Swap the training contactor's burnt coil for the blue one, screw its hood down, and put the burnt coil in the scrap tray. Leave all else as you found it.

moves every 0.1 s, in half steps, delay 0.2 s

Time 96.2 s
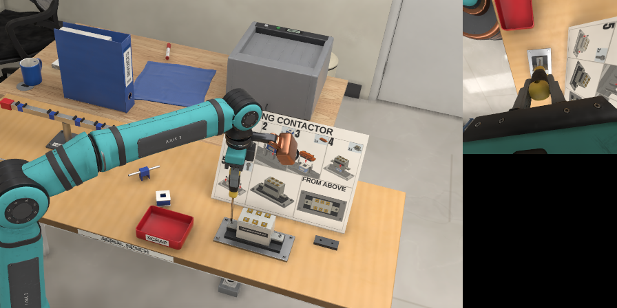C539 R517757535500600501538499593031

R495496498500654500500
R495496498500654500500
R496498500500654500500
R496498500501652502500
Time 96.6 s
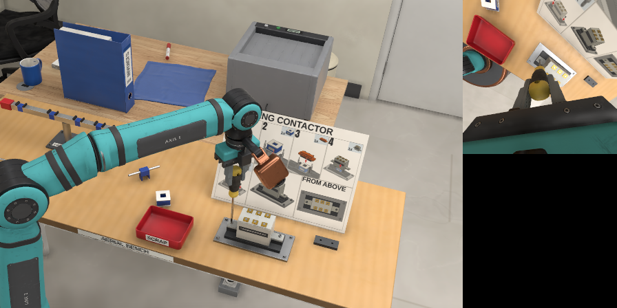C539 R517757535500600500594500535031

R496502501501650502500
R496504500501634502500
R497504499500560500500
R497504499500472500500
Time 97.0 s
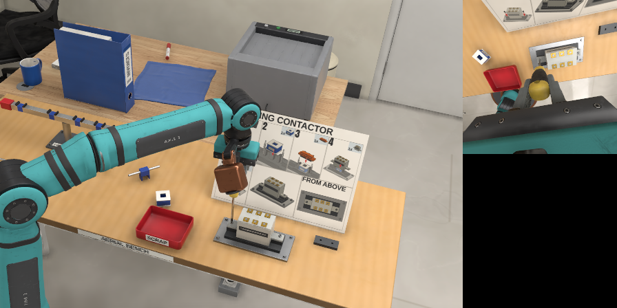C539 R517757535500600500589500455031

R497500499500400500500
R497500499500366500500
R499500498500352500500
R499500498500348500500
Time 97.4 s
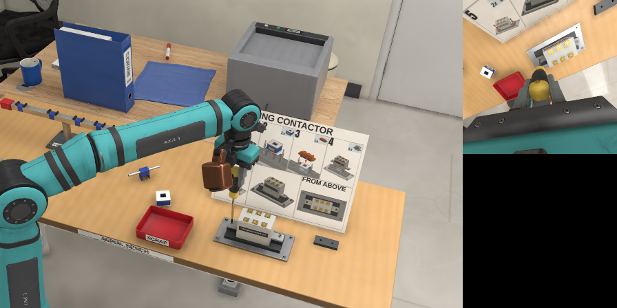C539 R517758535500600500593500463031

R497498499500346500500
R498498501500346500500
R498498501500346500500
R498498501500346500500
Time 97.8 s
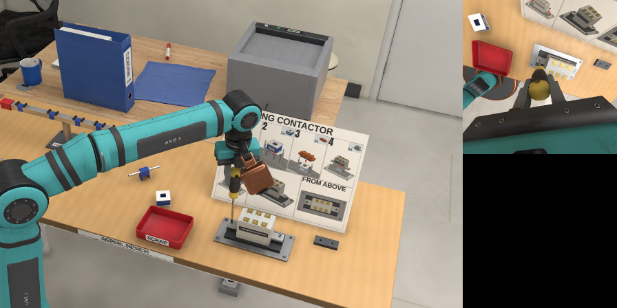C539 R517758535500600500590500543031

R498498501500346500500
R498498501500346500500
R496498501500346500500
R496498500501346502500
